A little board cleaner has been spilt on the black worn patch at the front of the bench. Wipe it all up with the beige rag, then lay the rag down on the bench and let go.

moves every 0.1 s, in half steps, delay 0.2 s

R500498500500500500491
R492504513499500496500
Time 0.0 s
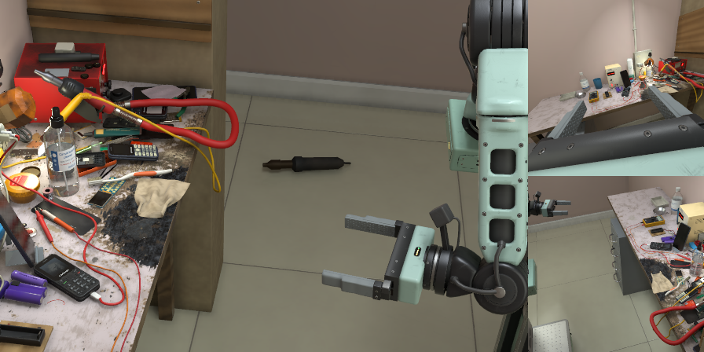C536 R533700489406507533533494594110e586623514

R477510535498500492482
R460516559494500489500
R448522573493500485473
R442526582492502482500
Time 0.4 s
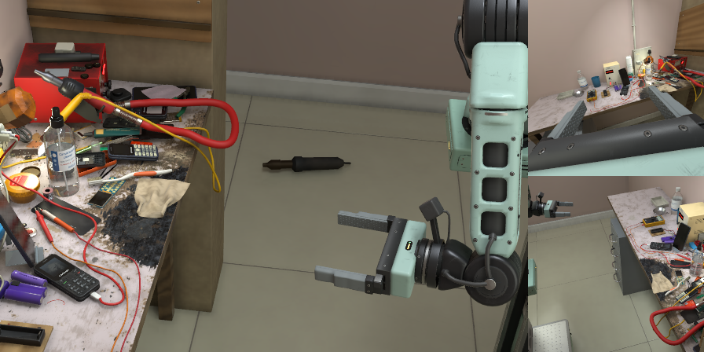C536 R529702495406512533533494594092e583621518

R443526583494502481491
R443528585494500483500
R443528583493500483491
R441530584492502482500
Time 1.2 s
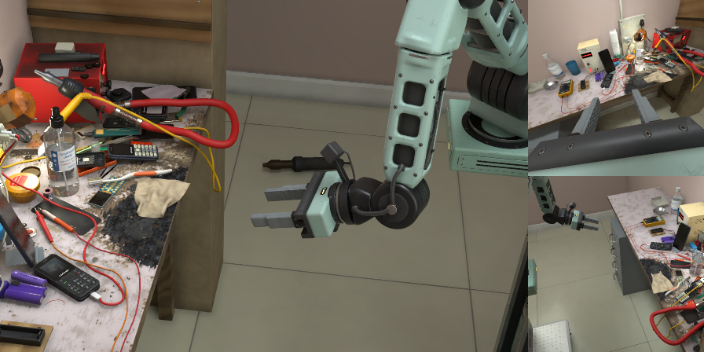C536 R504715532413539531533496594056e568612539

R443536583494500481491
R444536581492500482500
R444538581492500482496
R446538580493500483500
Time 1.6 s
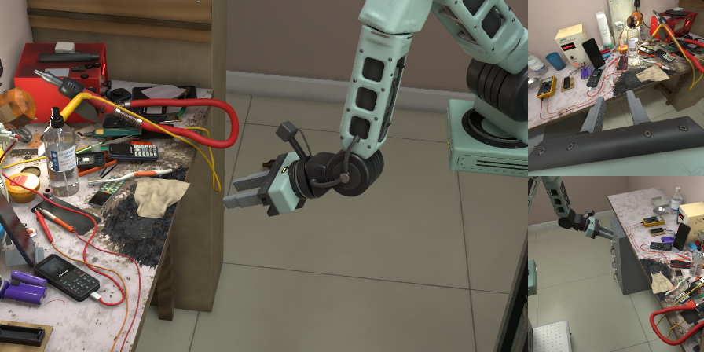C536 R492723549419551529532497595038e560612551

R446538580493500483500
R447540578492500482500
R445542578492500482500
R447544578493500483500
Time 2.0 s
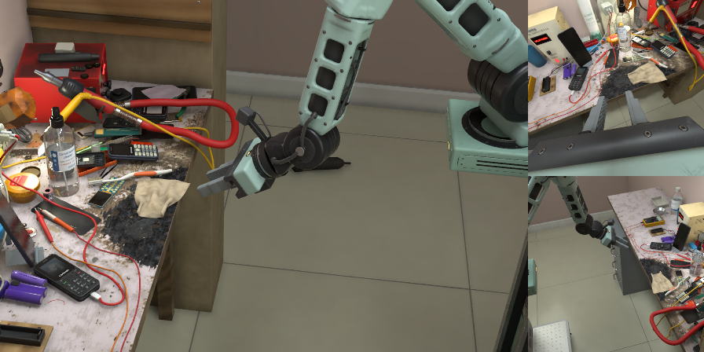C536 R481732567427563526532498595034e551615563

R448546580494502483500
R449546577494500483500
R450546575493500483500
R454544572493500483500
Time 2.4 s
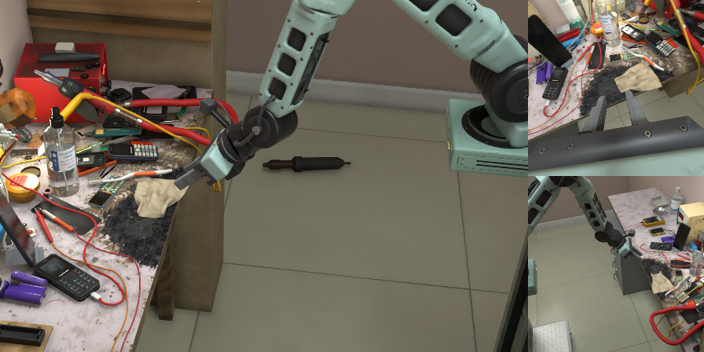C536 R469742584436573523532498595034e543621574

R458540560493500485500
R469530546494500489500
R481520531496500493500
R490510516499500496500
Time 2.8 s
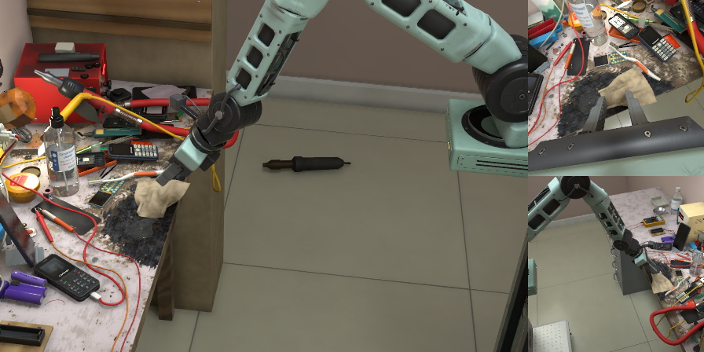C536 R461751597444581519533500595034e536630582

R497504505499500498500
hold
hold
hold
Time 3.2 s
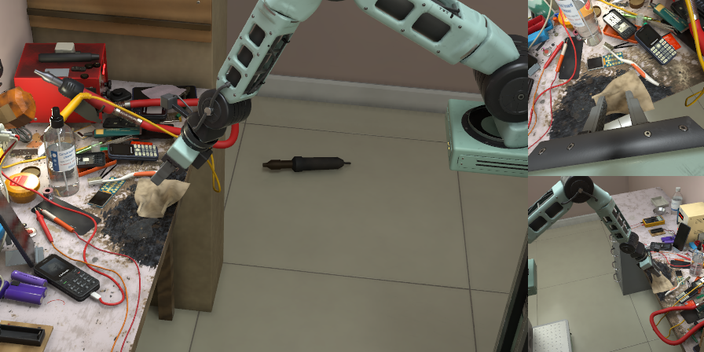C536 R459753600446582519533500594034e535631584

hold
R503496497
hold
R503494497
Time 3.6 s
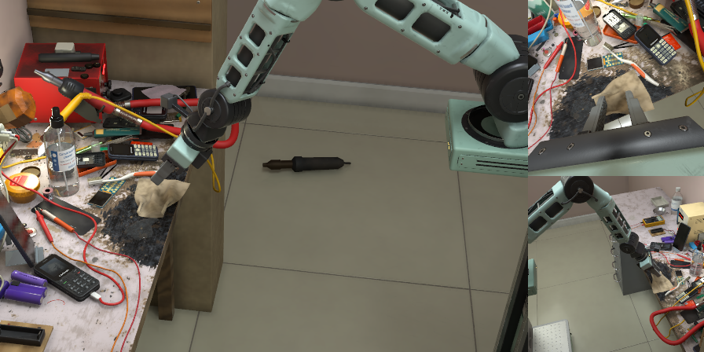C536 R459753599446582519533500594034e535631584

hold
hold
hold
R494510502
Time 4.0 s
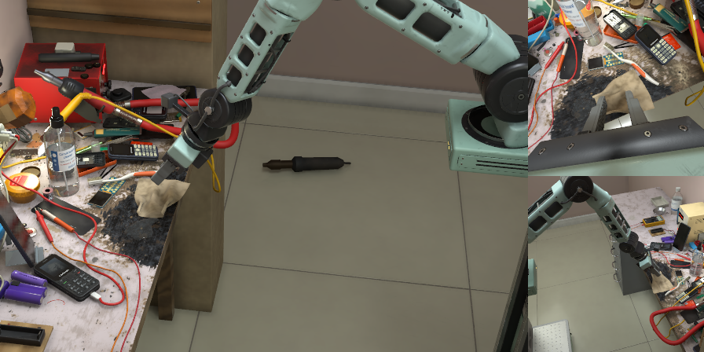C536 R459752599446582519533500594034e535631583

R487524504
R483538507500502500500
R483544507
R489546504
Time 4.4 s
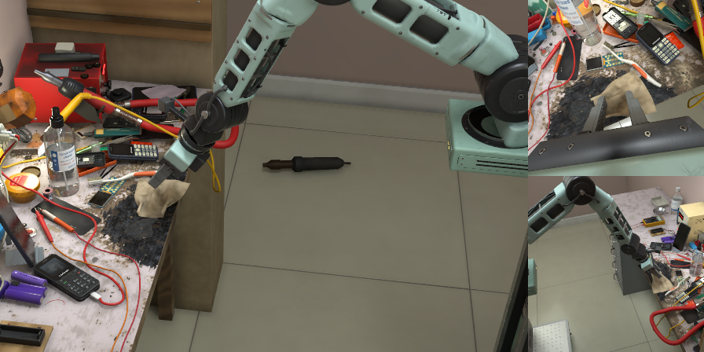C536 R457757600446582519533500594034e532636584

R496540501
R500530500
R502520499
hold
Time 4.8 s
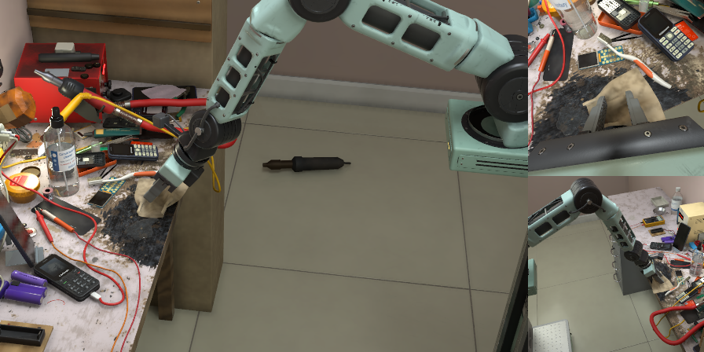C536 R455766601446582519534500594034e529643586

hold
hold
R504504499500500500490
R504504499500500500490
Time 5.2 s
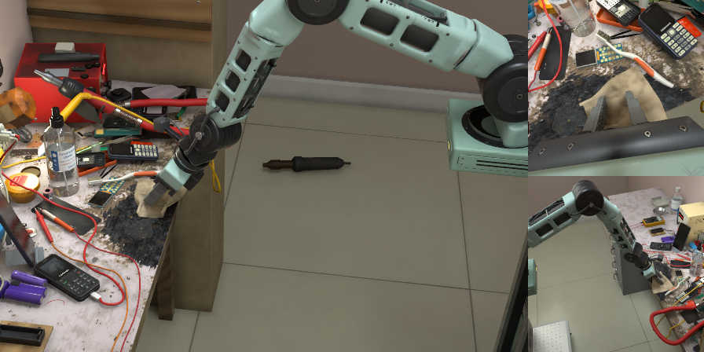C536 R455767601446582519534500594034e528644587

R502504499499500498490
hold
R504504499500500500490
R504504499500500500490
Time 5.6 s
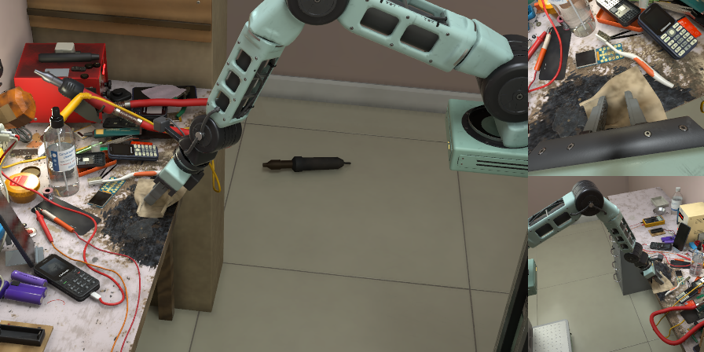C536 R455767601446582519534500594024e528644586

R504504499499500498490
R504504499499500498493
R504504499499500498494
hold
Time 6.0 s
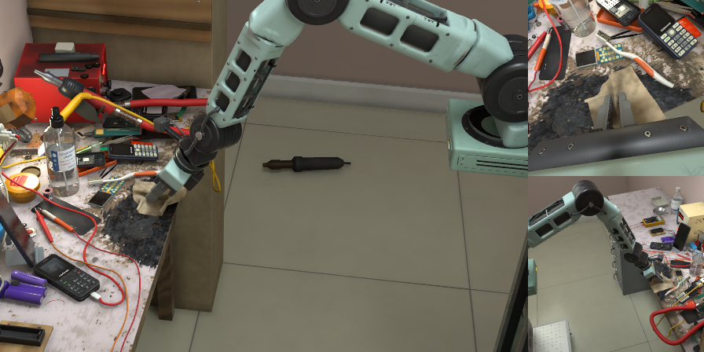C536 R455767601446582519534500594005e528644587

hold
hold
hold
hold
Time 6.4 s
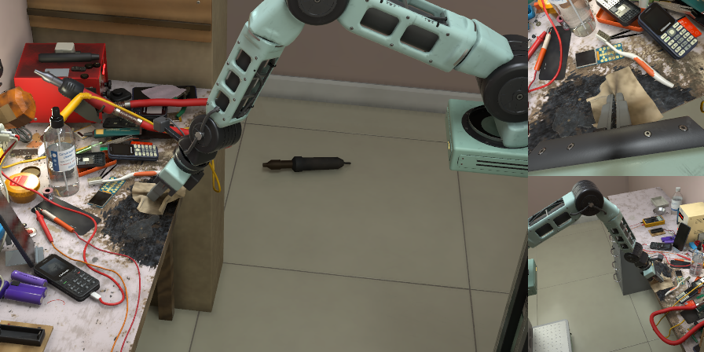C536 R455767601446582519534500594004e528644587

hold
hold
hold
hold
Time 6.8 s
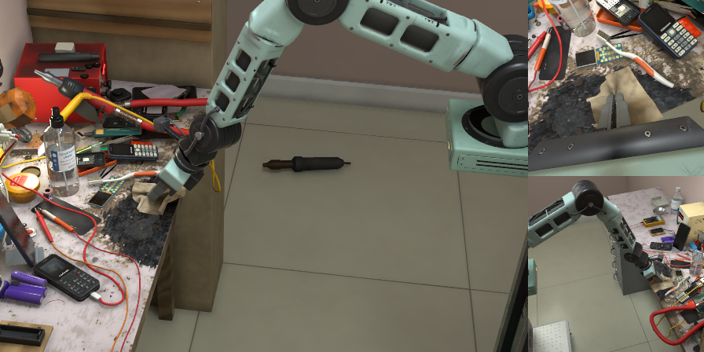C536 R455767601446582519534500594004e528644587

hold
hold
hold
hold
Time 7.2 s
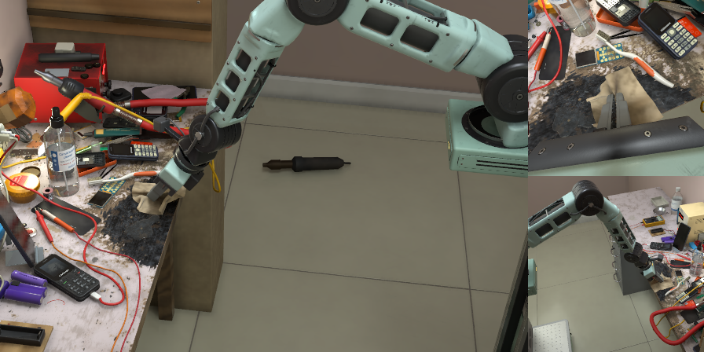C536 R455767601446582519534500594004e528644587

hold
hold
hold
hold
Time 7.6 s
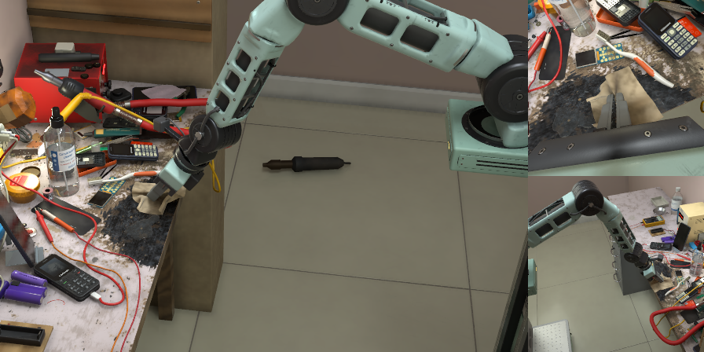C536 R455767601446582519534500594004e528644587

hold
hold
hold
hold
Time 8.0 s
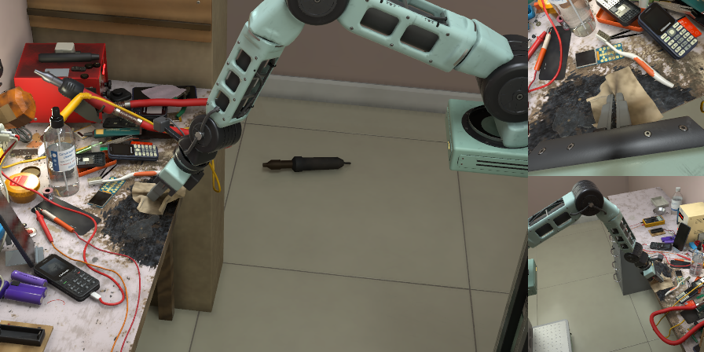C536 R455767601446582519534500594004e528644587

hold
hold
hold
hold
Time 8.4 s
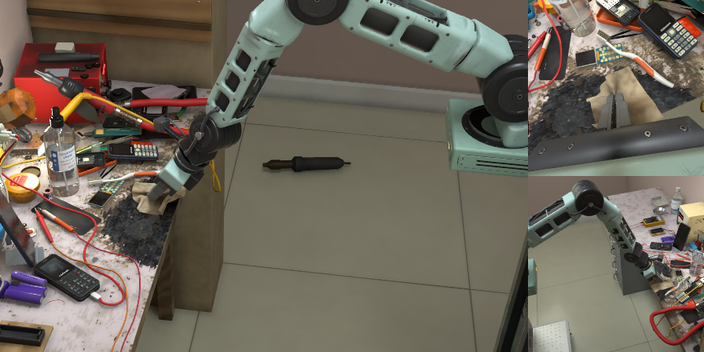C536 R455767601446582519534500594004e528644587

hold
hold
hold
hold
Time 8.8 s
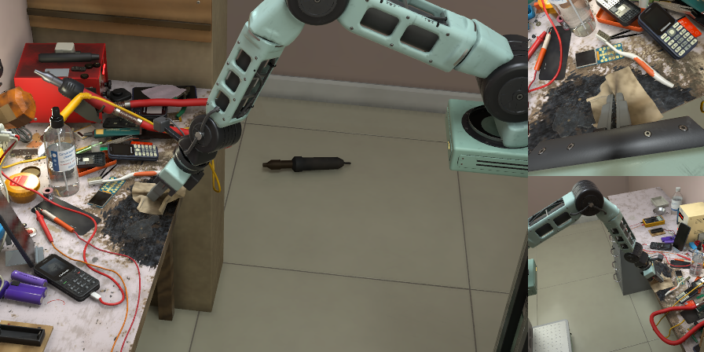C536 R455767601446582519534500594004e528644587

hold
hold
hold
hold
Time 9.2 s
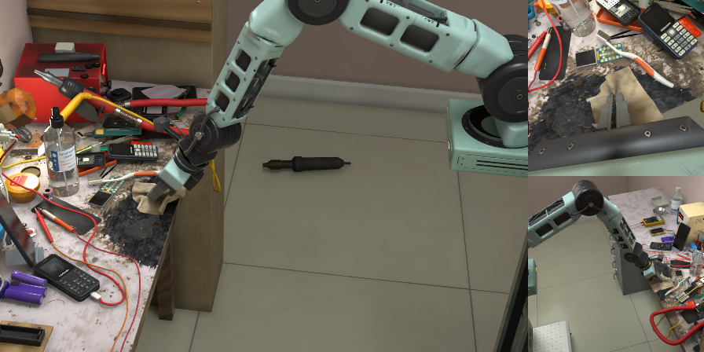C536 R455767601446582519534500594004e528644587

hold
hold
hold
hold
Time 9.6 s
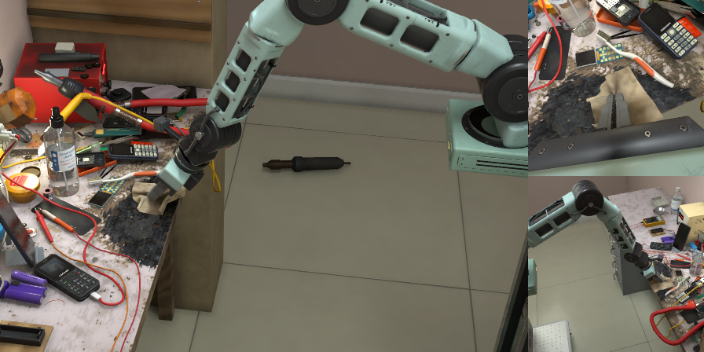C536 R455767601446582519534500594004e528644587

hold
hold
hold
hold
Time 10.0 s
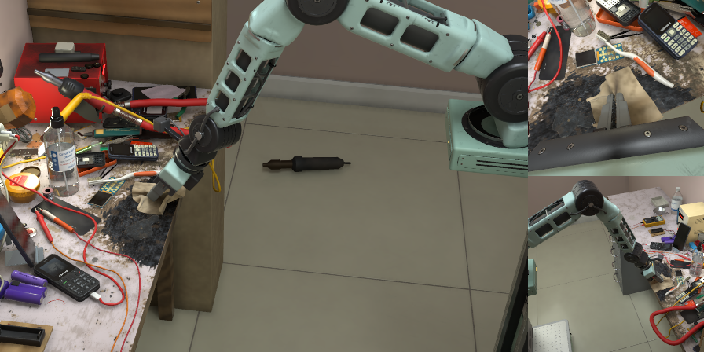C536 R455767601446582519534500594004e528644587

hold
hold
hold
hold
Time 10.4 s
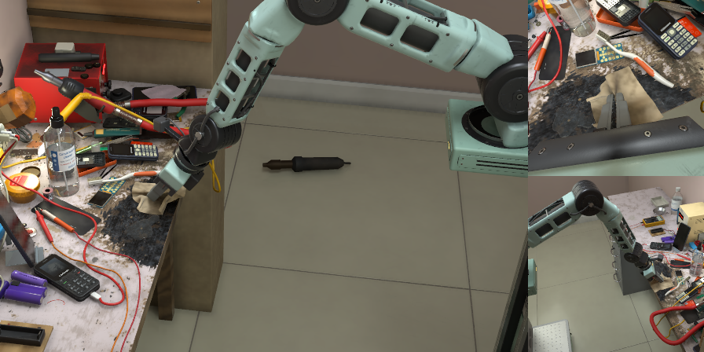C536 R455767601446582519534500594004e528644587

hold
hold
R501506479500498500500
R502506460500496500500
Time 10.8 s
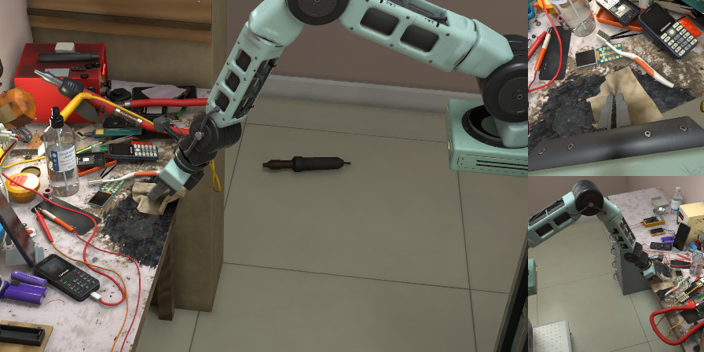C536 R455767601446582519534500594004e528644587

R503506442499494498500
R504506440499494498500
R504506434499494498500
R505506437499494498500
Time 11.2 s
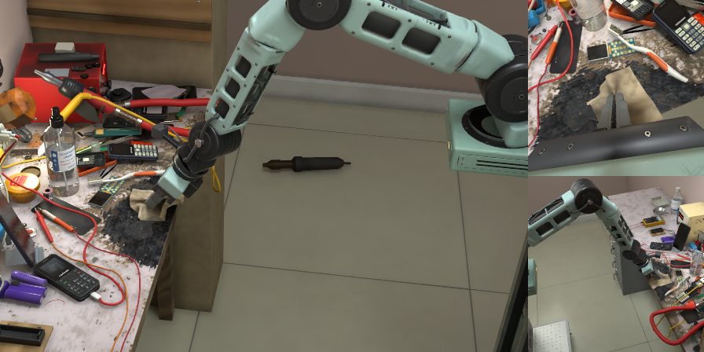C536 R454767591445581518531500595003e528644580

R507506437499494498500
R505506437499494498500
R501506437499494498500
R491506438497494499500
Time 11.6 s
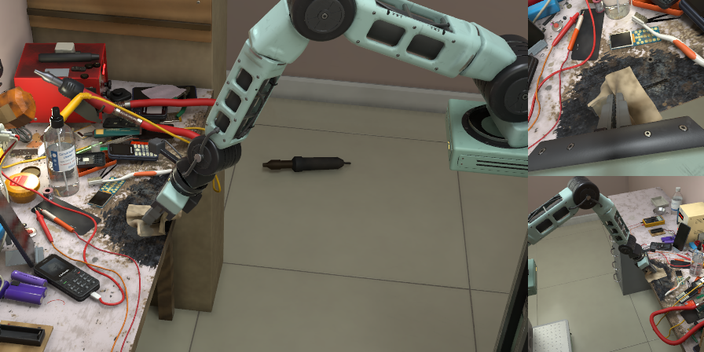C536 R455767580444581516527499596003e529644571

R478508446
R468508458499496498500
R465506488499498498500
R469506521500502500500
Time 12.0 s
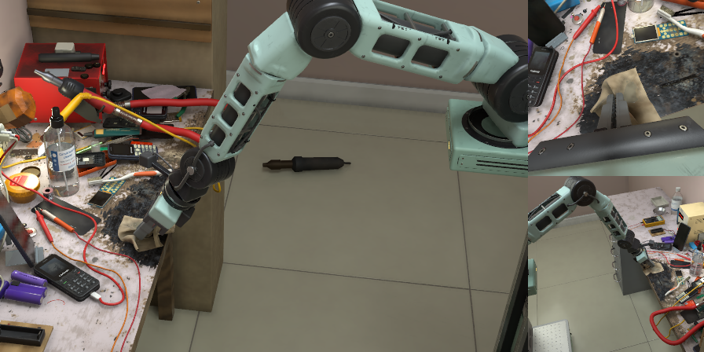C536 R450767570444582514524500597003e530648560

R482506548500504500500
R496506558500504500500
R510506564500506500500
R524508555
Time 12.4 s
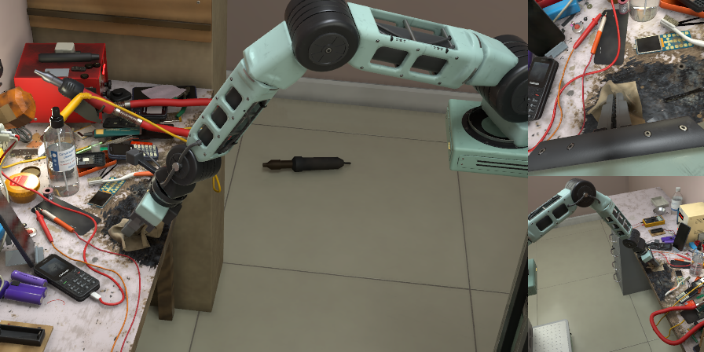C536 R446767576444582515526500597003e528650563

R536508533e497486543
R544508505e502486520
R535508472499498498500
R520508452499496496500
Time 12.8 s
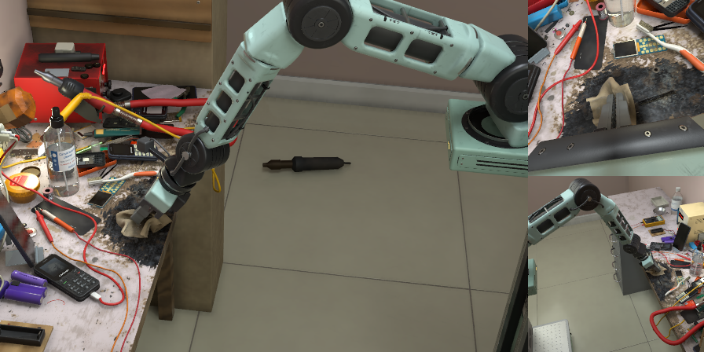C536 R451767583444581516528500596003e528646573

R505506437499494496500
R491506440
R477508461
R469508483499498498500
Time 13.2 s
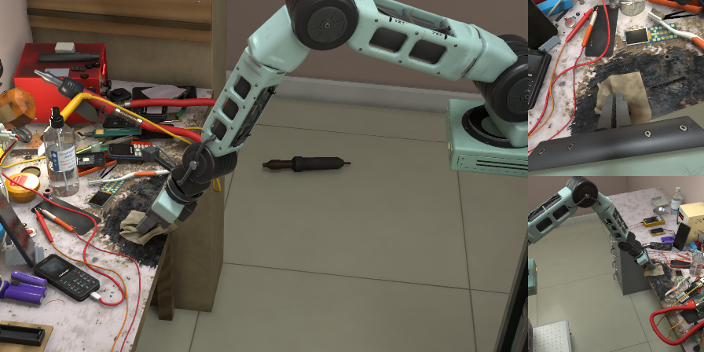C536 R452767573444581515525500597003e529646565

R475506514499500498500
R488506542500502500500
R504508558500506500500
R517508560
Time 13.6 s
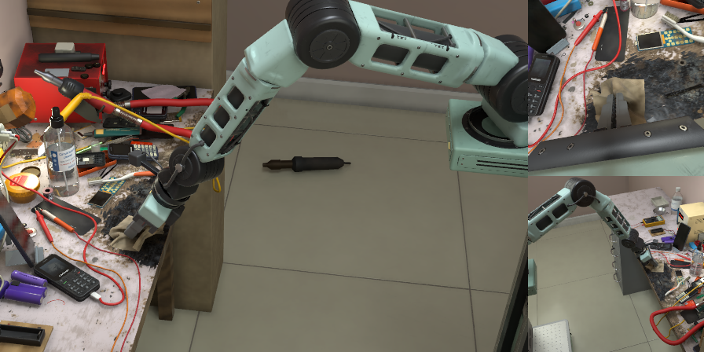C536 R447767574444582514525500597003e529649563

R532508542
R543508524
R535508485
R518508458501498497500
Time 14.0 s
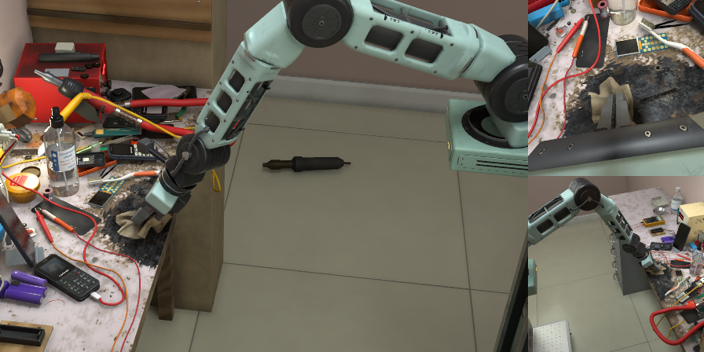C536 R451767582444581516527501596003e528645575

R499508444501496497500
R483508455499496498500
R477508486
R478508522499500498500
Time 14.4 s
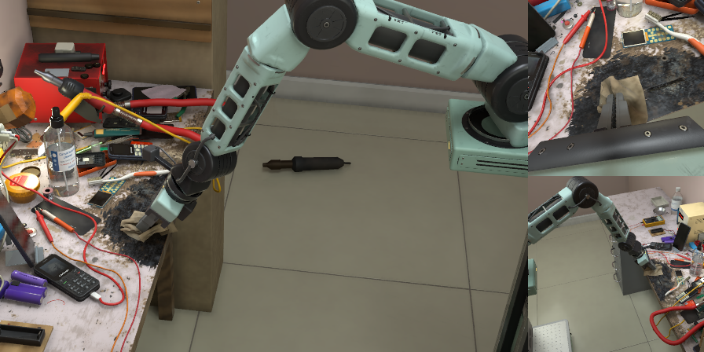C536 R451767575444581516526500597003e529646567

R492506547499504498500
R510506551
R527508525
R533508492
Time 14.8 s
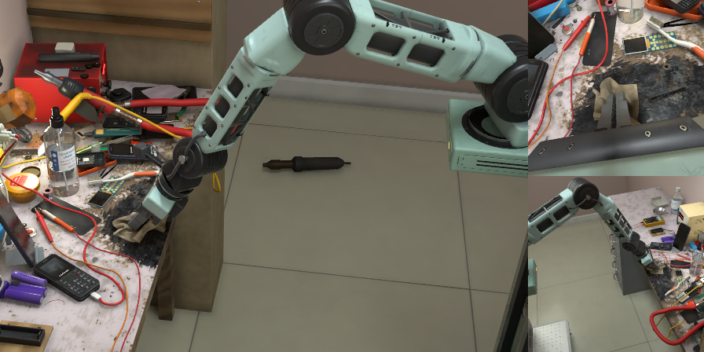C536 R449767581444582515527500596003e528647571

R525508460499498498500
R512508446499496498500
R496508440499494498500
R481508447
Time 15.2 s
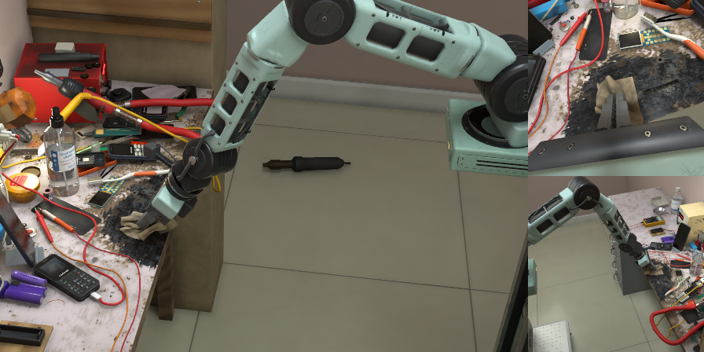C536 R452767576444581515527500596003e529645570

R471508474
R468508506
R478508536499502498500
R496508554499504498500
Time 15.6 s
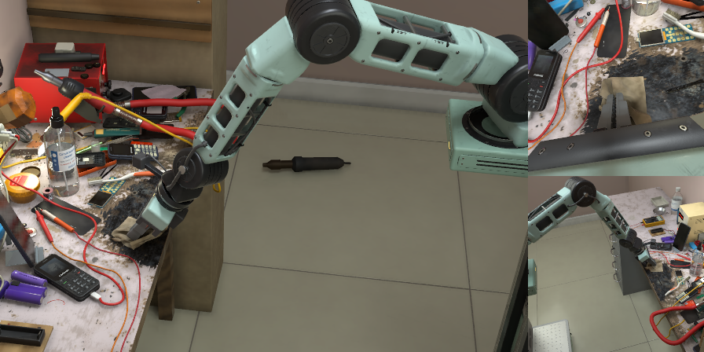C536 R447767571444581514525500597003e529649562

R515508558500506500500
R529508552e494488554
R537508517e500488527
R537508484501498497500e504490505
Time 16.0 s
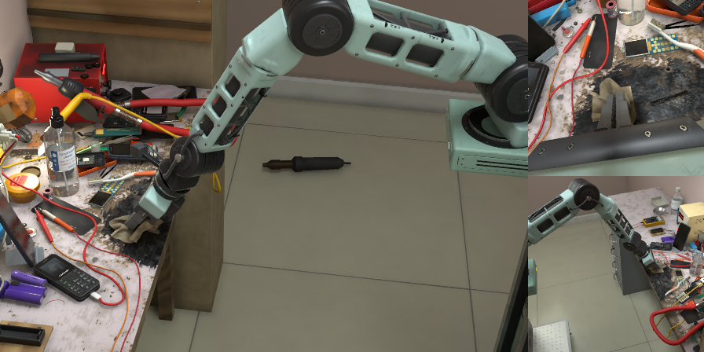C536 R448767581444581516527501596003e528647571

R521508460501496496500e503500478
R501508451499496496500e502512455
R481508466e501522449
R470508493499500498500e497526465
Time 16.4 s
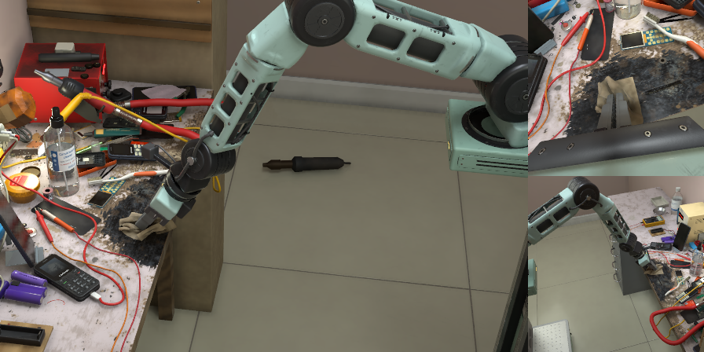C536 R451767576444581515526500597003e529646569

R476506524
R492508547500504500500
R514508556500506500500
R532508547
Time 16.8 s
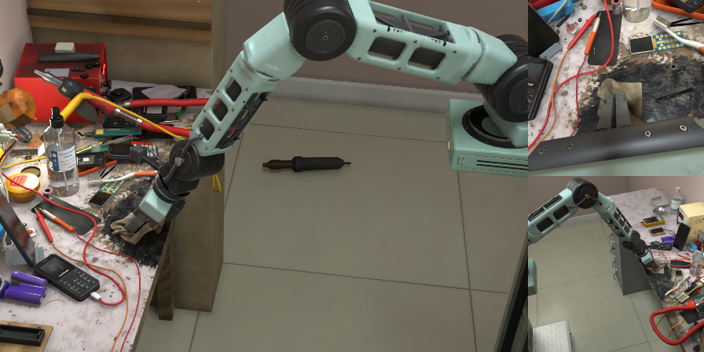C536 R447767579444582515527500596003e528648568

R539508517
R539508483501498497500
R528508455501496497500
R513508441499494496500
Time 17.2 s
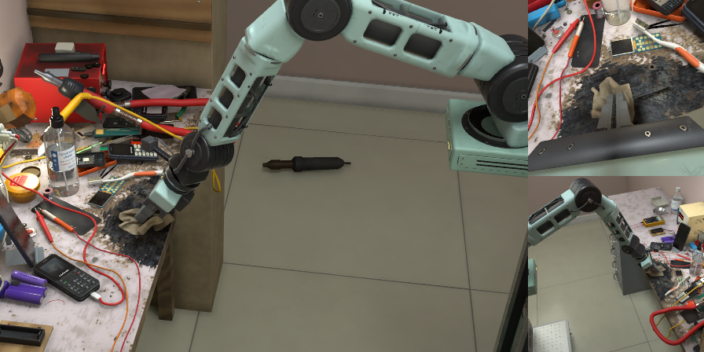C536 R452767582444581516528500596003e528645576

R494508441
R478508450499496498500
R467508475
R464508505499500498500
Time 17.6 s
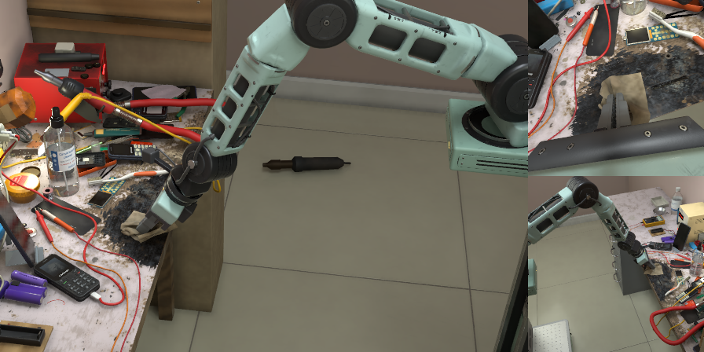C536 R451767573444581515525500597003e529646566

R475506533499504498500
R489506552500504500500
R506506563500504500500
R515502567500506500500
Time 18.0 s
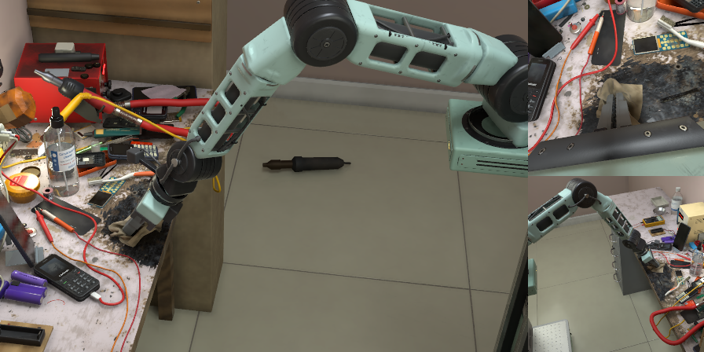C536 R446767577444582515526500596003e528649565

R518490563500506500500
R518476563500506500500
R516454562500506500500
R516444558
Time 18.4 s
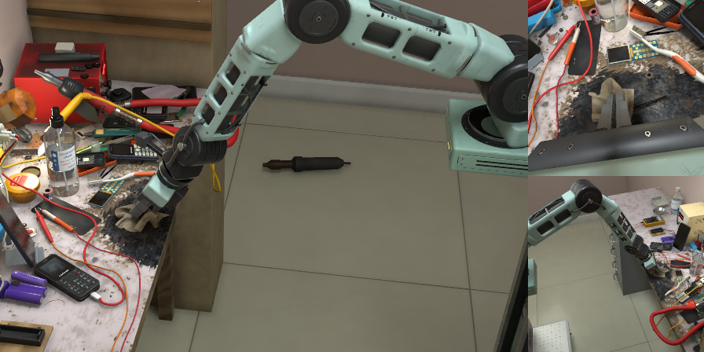C536 R449765590445582517530500595003e528645579

R515448554500504500500
R515466546499504498500
R509482527
R503492510500502500500
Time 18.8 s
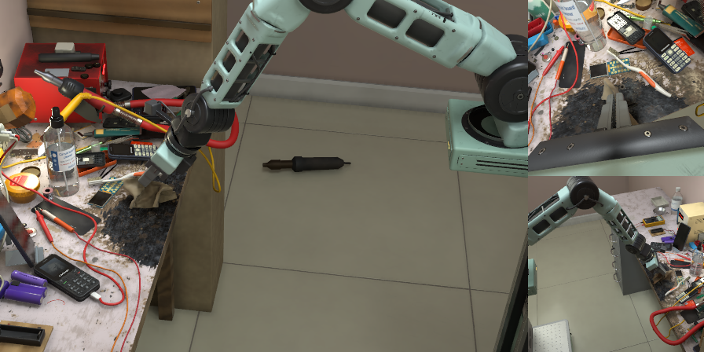C536 R452755602446582519533500594003e532636585

R501496497
hold
hold
R502498499
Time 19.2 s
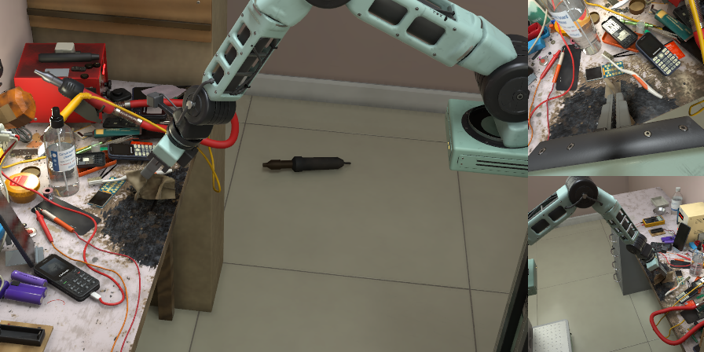C536 R452754603446582519534500594003e532636586

hold
hold
hold
hold
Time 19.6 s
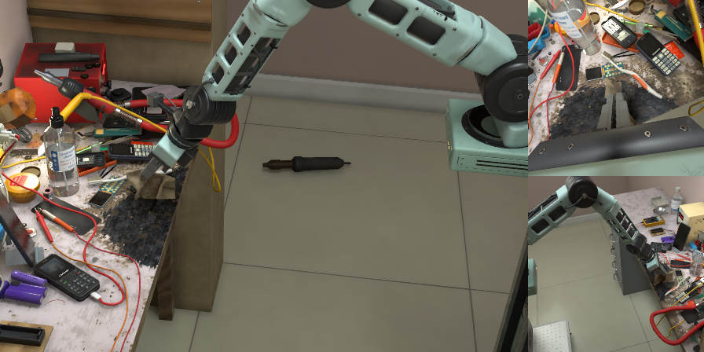C536 R452754603446582519534500594003e532636586

hold
hold
hold
hold
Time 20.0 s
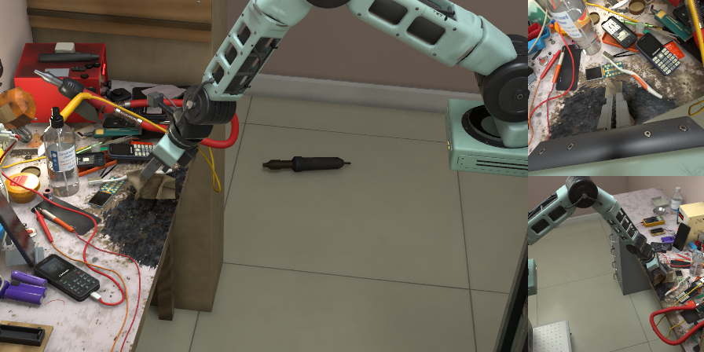C536 R452754603446582519534500594003e532636586

R506514486500498500500
R511528469
R516540459500496500500
R518540457e487526494
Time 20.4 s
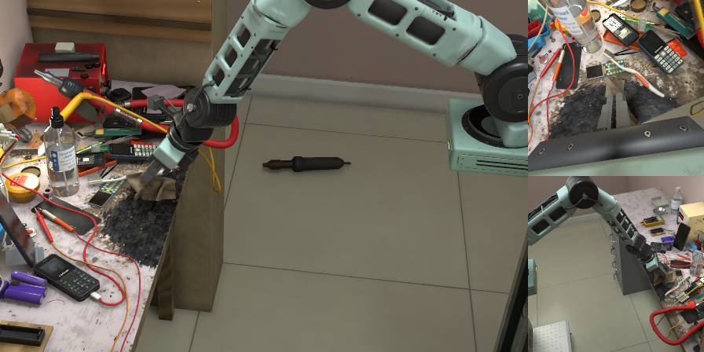C536 R453758600446582519533500594003e531638586

R518542457500496500500
R516536453500496500500
R515522449500496500500
R511510444500494500500
